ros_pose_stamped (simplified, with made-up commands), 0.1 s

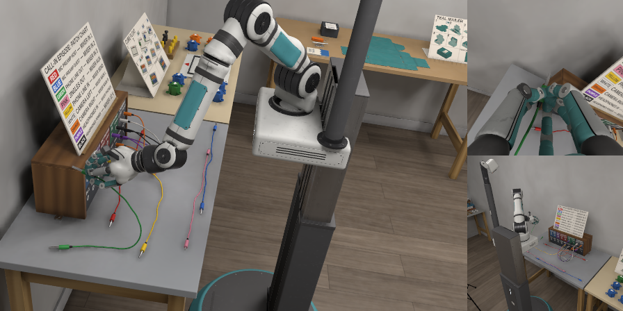R 602 353 298, 88 -13 -45, -27 -92 -27, 2, tips 0 -7 144, 9 -2 144, 3 5 143, -5 14 146, -12 -9 145. Camera 221 1493 1169, 0 -84 -55, -99 -8 13
pose: {position: {x: 0.6022, y: 0.3528, z: 0.2985}, orientation: {x: -0.830, y: 0.191, z: -0.523, w: 0.045}}
gripper: {position: 0.0023}
thumb: {thumb_x: 0.0000, thumb_y: -0.0071, thumb_z: 0.1436}
index: {index_x: 0.0094, index_y: -0.0024, index_z: 0.1445}
middle: {middle_x: 0.0026, middle_y: 0.0053, middle_z: 0.1426}
ring: {ring_x: -0.0048, ring_y: 0.0137, ring_z: 0.1464}
little: {little_x: -0.0118, little_y: -0.0093, little_z: 0.1446}

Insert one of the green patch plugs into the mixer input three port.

pose: {position: {x: 0.5820, y: 0.3348, z: 0.2554}, orientation: {x: -0.848, y: 0.203, z: -0.489, w: 0.037}}
gripper: {position: 0.0022}
thumb: {thumb_x: 0.0000, thumb_y: 0.0041, thumb_z: 0.1357}
index: {index_x: -0.0096, index_y: 0.0037, index_z: 0.1305}
middle: {middle_x: -0.0064, middle_y: -0.0087, middle_z: 0.1316}
ring: {ring_x: 0.0062, ring_y: -0.0083, ring_z: 0.1303}
little: {little_x: 0.0052, little_y: 0.0027, little_z: 0.1316}
